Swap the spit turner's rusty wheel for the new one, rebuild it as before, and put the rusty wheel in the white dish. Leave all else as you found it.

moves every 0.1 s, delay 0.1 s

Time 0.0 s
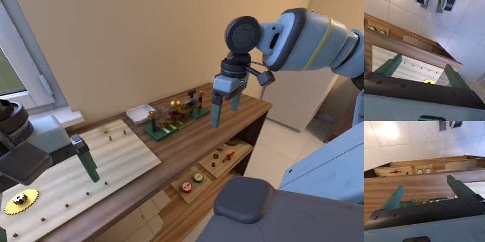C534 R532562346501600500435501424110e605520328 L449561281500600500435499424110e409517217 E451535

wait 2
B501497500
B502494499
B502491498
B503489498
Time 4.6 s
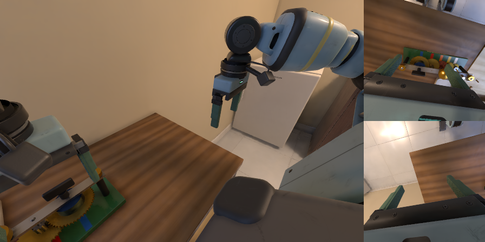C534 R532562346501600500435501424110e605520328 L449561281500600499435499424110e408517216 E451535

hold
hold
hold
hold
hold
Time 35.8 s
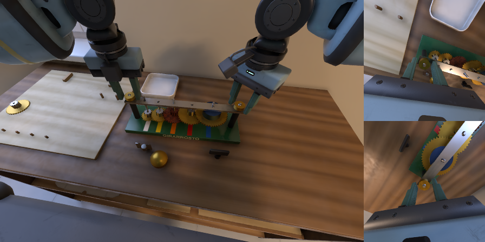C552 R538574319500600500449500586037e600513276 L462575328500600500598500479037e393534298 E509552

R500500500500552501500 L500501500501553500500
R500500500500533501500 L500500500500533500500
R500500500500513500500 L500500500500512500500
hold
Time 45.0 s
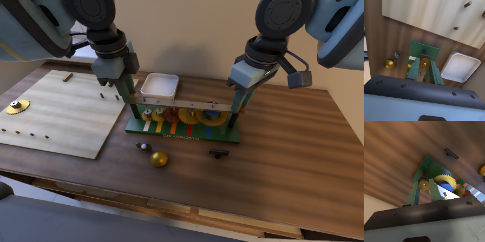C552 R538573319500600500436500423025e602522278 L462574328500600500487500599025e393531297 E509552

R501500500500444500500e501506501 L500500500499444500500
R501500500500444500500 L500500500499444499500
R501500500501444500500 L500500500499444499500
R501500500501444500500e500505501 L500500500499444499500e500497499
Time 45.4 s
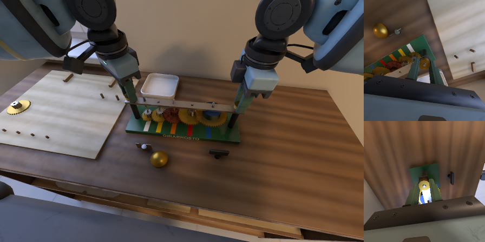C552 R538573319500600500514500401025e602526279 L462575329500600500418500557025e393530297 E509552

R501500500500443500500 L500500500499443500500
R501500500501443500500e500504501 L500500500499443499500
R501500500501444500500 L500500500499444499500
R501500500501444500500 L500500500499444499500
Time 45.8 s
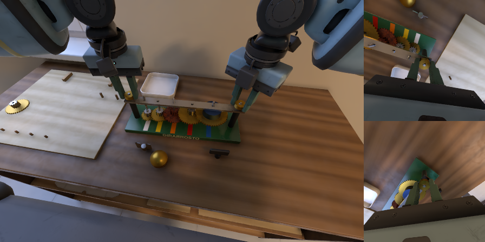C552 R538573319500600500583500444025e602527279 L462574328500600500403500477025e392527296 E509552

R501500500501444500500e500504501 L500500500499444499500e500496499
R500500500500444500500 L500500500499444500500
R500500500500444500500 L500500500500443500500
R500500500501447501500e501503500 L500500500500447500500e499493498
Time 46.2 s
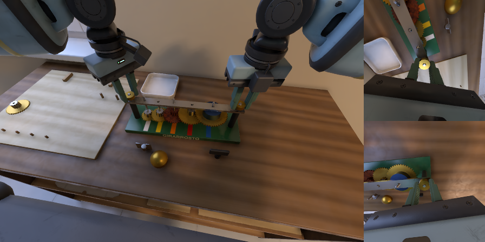C552 R538573319500600500597500524025e602530280 L462574328500600500451500413025e392526296 E509552

R500500500500466501500 L501500500500467500500
L501500500500488500500
R500500500500498500500
hold
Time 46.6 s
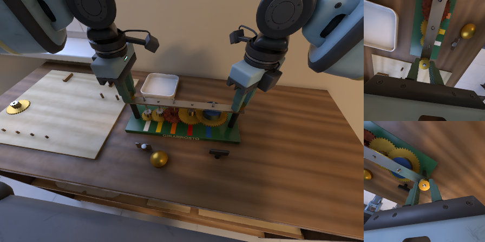C552 R538573319500600500580500560025e602530279 L462574328499600500489500401025e393524296 E509552

R500500500500500500512 L500500500500500499512
hold
hold
hold
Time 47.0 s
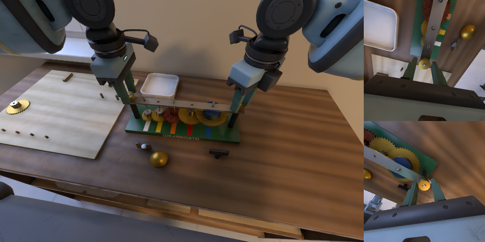C552 R538573319500600500580500560037e602530279 L462574328500600500490500401037e392524296 E509552

R500500500500504500500 L500500500500504500500
R500500500500523500500 L500500500500524501500
R500500500500544500500 L500500500500544501500
R500500500500554500500e502495498 L501500500500554500500
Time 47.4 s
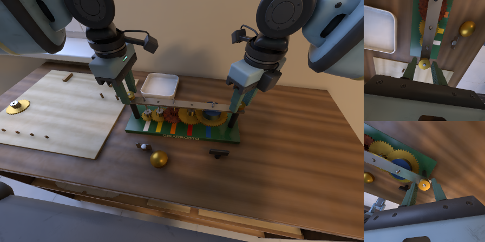C552 R538573319500600500592500540037e602530279 L462574328500600500466500406037e392526296 E509552

R500500500500556500500 L500500500500556500500
R500500500500556500500e500493499 L500500500501556500500e500501500
R500500500499557500500 L500500500501556500500
R500500500499557500500e500495499 L500500500500556500500
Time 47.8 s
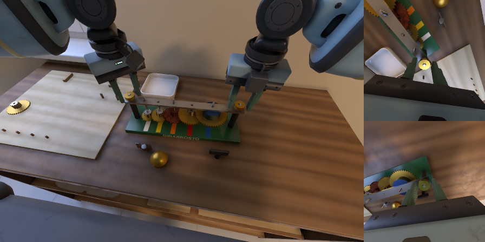C552 R538573319500600500591500460037e602527279 L462574328500600500408500461037e392527296 E509552

R500500500500556500500 L500500500500556500500
R500500500500556500500e501494498 L500500500501556500500
R500500500500556500500 L499500500501556500500e499504500
R500500500500556500500 L500500500500557500500
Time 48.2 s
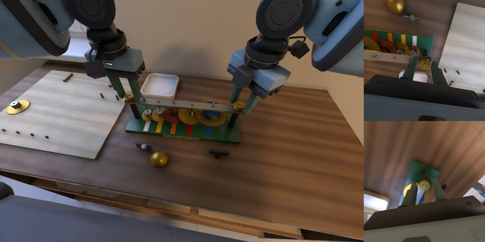C552 R538573319500600500531500405037e602524278 L462574328500600500409500542037e392529297 E509552

R500500500500556500500e499493499 L500500500500556500500e500502502
R500500501499556500500 L500501500501556501500
R500499501500556500500e500493498 L500499500501556500500
R500500500500556500500 L500500500500557500500
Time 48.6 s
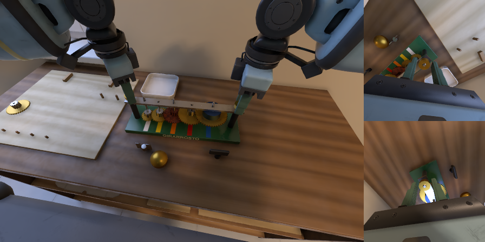C552 R538573320500600500450500413037e602522278 L462574328500600500470500595037e392531297 E509552

R500500499500556500500e500492498 L500500500500556500500e500501501
R500500500500556501500 L500500500501556500500
R500500500500556501500e499491498 L500500500501556500500
R500500500499556500500 L500501500501556500500
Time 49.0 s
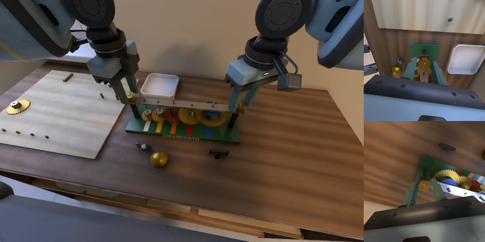C552 R538573319500600500402500478037e602519277 L462574328500600500551500586037e393533297 E509552

R500499500500556500500 L500500500501556500500e502501501
R500500500500556500500 L500500500501556500500
R500500500500556500500e499491497 L500499500501556500500
R500501500500556501500 L500500500500556501500e501502501
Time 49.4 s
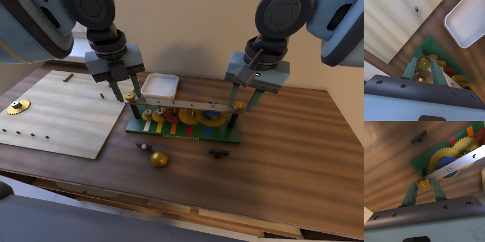C552 R538573319500600500418500558037e601516277 L462575328501600500598499520037e393534298 E509552

R500499500500556500500 L500500500500556501500
R500499500500556500500e496489498 L500500500501556500500
R500500501500553500500 L500500500501553500500
R500500500500533501500 L500500500500533500500
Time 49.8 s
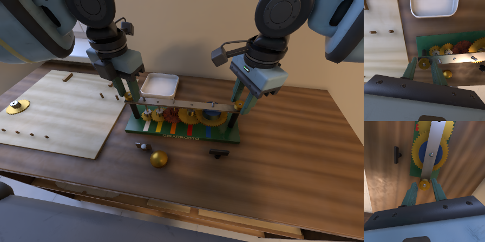C552 R538573319500600500488500599037e600511275 L462574328500600500581500442037e393535298 E509552

R500500500500512501500 L500500500500512500500
R500500500500502500500
R500500500500500500476 L500500500500500500476
hold
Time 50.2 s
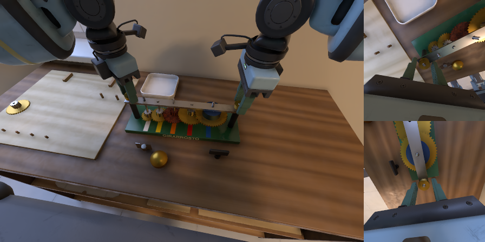C552 R538573319500600500508500600037e600511275 L462574328500600500568500427037e393535298 E509552

hold
hold
R500500501500496500500 L500500500500496500500
R500500501500477500500e500501501 L500500500500477500500e498496500
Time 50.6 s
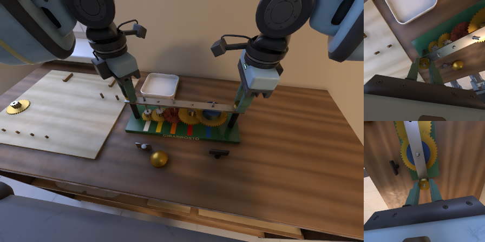C552 R538573319500600500507500600025e600511275 L462574328500600500568500427025e393535298 E509552

R500500500500456500500 L500500500500456500500
R500500500501446500500 L500500500499446500500
R500500500501444500500e502509502 L500500500499444500500e499496498
R500500500501443499500 L500500500500444499500
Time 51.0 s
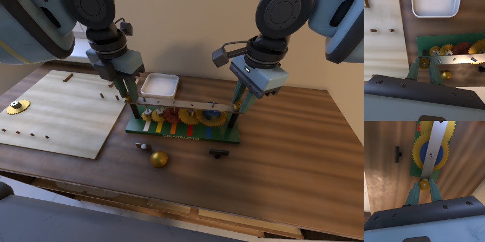C552 R538573319500600500446500584025e601514276 L462574328500600500598500482025e393534298 E509552

R500500500501444500500 L500500500500444499500
R500500500500444500500e502508502 L500500500499443499500e498497500
R500500500500444500500 L500500500499443499500
R500500500500444500500e502507501 L500500500499444499500
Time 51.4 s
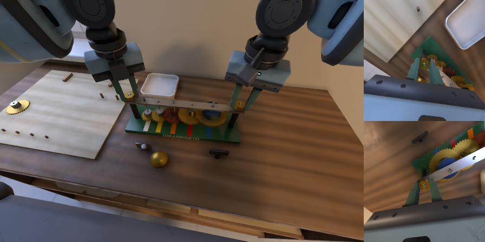C552 R538573319500600500401500517025e602518277 L462574328500600500579500561025e393532297 E509552

R500500500501444500500 L500500500499444500500
R500500500501443500500 L500500500499444500500e499494499
R500500500500443500500 L500500500499443500500
R500500500500444500500e501506501 L500500500499443500500
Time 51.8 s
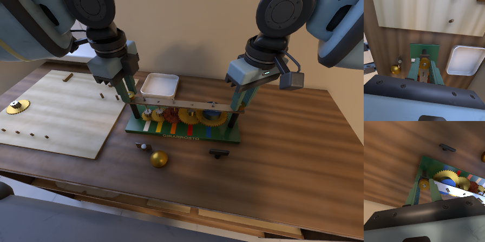C552 R538573319500600500422500438025e602522278 L462574328500600500508500600025e393531297 E509552

R501500500501444500500 L500500500499444499500
R501500500501444500500e502505500 L500500500499444499500
R501501500500444500500 L500500500499444500500
R501501500500443500500 L500500500499444500500e500495499
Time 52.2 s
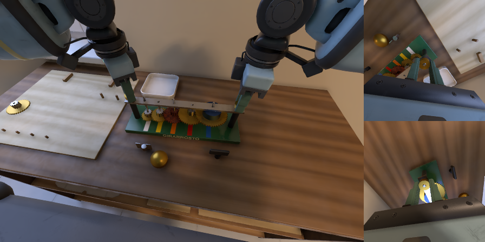C552 R538573319500600500493500400025e602525278 L462574328500600500432500573025e393530297 E509552

R501501500501443500500e500504501 L500500500499443499500
R501501500501444500500 L500500500499443499500
R501501500501444500500 L500500500499444499500
R501501500501444500500e500506502 L500500500499444499500
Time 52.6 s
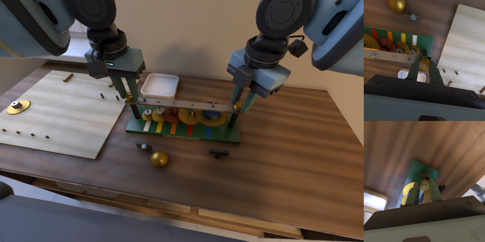C552 R538573319500600500569500428025e602527279 L462574329500600500400500498025e393528297 E509552

R501501500501444500500 L500500500499444499500
R500501500501444500500e501504500 L500500500499444499500e499494498
R500501500501444500500 L500500500499444499500
R500501500501443500500 L500500500500443500500
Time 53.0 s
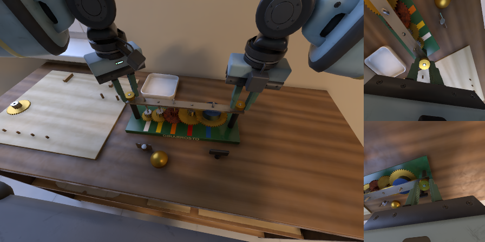C552 R538572319500600500600500503025e602529279 L462574328500600500434500425025e392526296 E509552

R500500500500447500500e501504500 L501500500500447500500
R500499500500467501500 L501499500500467500500
R500498500500488501500 L500498500500488500500
hold
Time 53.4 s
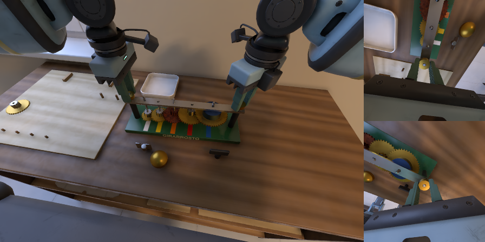C552 R538572319500600500580500559025e602530279 L462574328500600500489500401025e392525296 E509552

L500497500
hold
hold
R500498500500500500512 L501497500500500500512
hold
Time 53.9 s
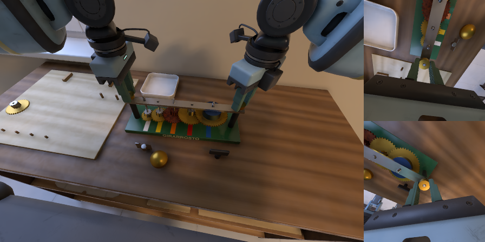C552 R538572319500600500580500560034e602530279 L462573328500600500490500401029e392525296 E509552

hold
hold
R500501500500513500500 L499502500500513500500
R500501500500535500500e501496499 L499502500500535500500e500500500
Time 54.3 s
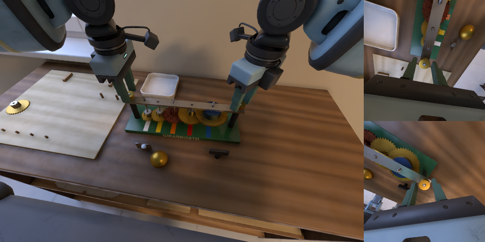C552 R538572319500600500584500554037e602530280 L462573328500600500483500402037e392525296 E509552

R500501500500550500500 L500501500500550500500
R500500500500555500500 L500500500500555500500
R500501500500556500500e501496500 L500501500500556500500
R500501500500556500500 L500501500501556500500
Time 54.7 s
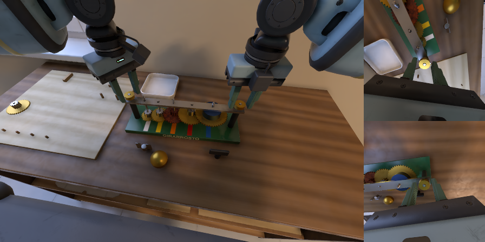C552 R538572319500600500598500479037e602528279 L462574329500600500418500443037e392527296 E509552

R500501500500556500500e501492498 L500501499501556500500e500502500
R500501500499556500500 L500502499500557500500
R500500500500556501500 L500501500500557500500
R500500500500556500500e500493498 L500500501501556500500e500504502
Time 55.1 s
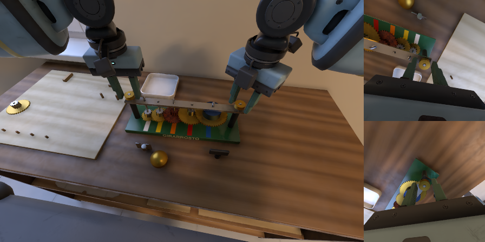C552 R538573319500600500550500414037e602526279 L462574328500600500403501522037e392529297 E509552

R500500500499557500500 L500500501501556500500
R499500500499557500500 L500500500501556501500
R500500500500556500500e500492498 L500500500501556501500e501501502
R500500500500556500500 L500500500500556500500
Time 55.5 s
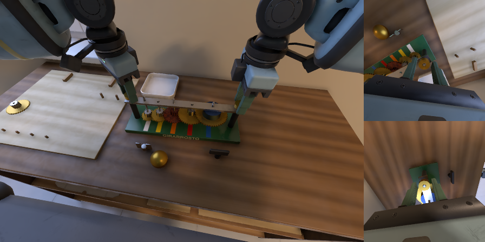C552 R538573319500600500469500405037e602523278 L462574328500600500451500587037e393530297 E509552

R500499500500556500500 L500500499500556500500
R500500500500556500500e499492498 L500500500501556500500e500504499
R500500500500556500500 L500500500501556500500
R500500500500556500500 L500500500501556500500e500500500
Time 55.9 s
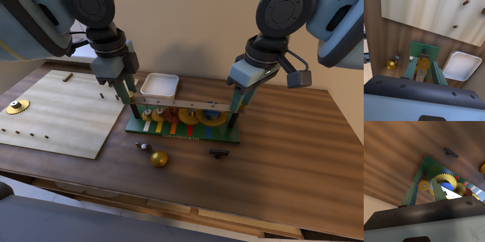C552 R538573319500600500409500459037e602520277 L462574328500600500532500595037e393532297 E509552

R500500500500556501500 L500500500500556500500
R500500500500556501500e499492498 L500500500501557500500
R501500500499556500500 L500500500501557500500
R500499500499556500500e498491498 L499500500501556501500
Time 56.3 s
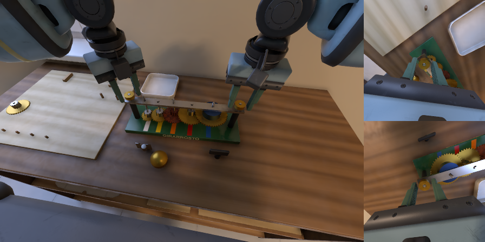C552 R538573319500600500408500540037e601517277 L462574328501600500592499540037e393533297 E509552

R500500500500556500500 L500500500500556501500
R500500500500556500500e498489497 L500500500500556500500e500501500
R500500500500556500500 L500500500501556500500
R500500501500557500500 L500500500501556500500
